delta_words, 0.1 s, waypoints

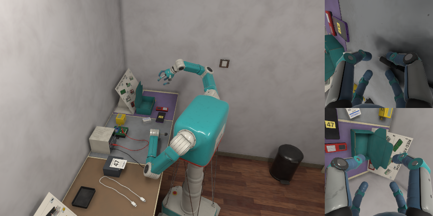R 15 929 1685, -64 74 22, -47 -60 65, 69, tips 0 -42 123, 41 0 123, 0 41 123, -41 0 123. L -35 1292 1412, 1 69 72, 71 50 -49, 41, tips 0 27 123, 27 0 123, 0 -27 123, -27 0 123. Base. Camera 1319, 1 59 81, 100 -2 0

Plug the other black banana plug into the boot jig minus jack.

R right 0 tipaway 0 open 1t500499500i501500500m500501500r500500500 L right 1 down 3 ccw 1t500500500i500500500m500500500r500500499 B500500500
